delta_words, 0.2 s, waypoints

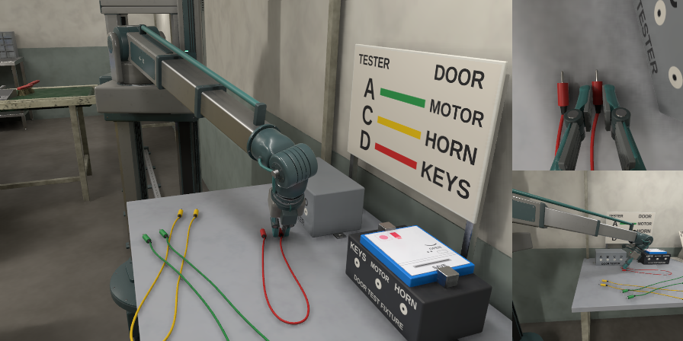R 56 468 875, -6 87 50, 99 0 12, 11. Base. Camera 487, 0 35 94, 100 0 0

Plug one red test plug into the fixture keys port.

R right 1 up 17 near 1 cw 3 close 11 B500500500
